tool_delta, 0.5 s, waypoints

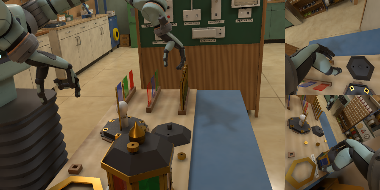R -198 202 569, 0 100 0, 91 0 41, 40, tips 13 3 104, 13 75 105, 5 37 62. L 88 249 940, -22 91 -34, -88 -34 -34, 42, tips 12 -12 105, 17 -67 106, 3 -66 105. Base. Camera 491, -3 35 94, 100 8 0

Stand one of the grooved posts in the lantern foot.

R500500500500500500501t500500501i500500500m500500500 L458454427539448506499t500500500i500500500m500501500 B500500500
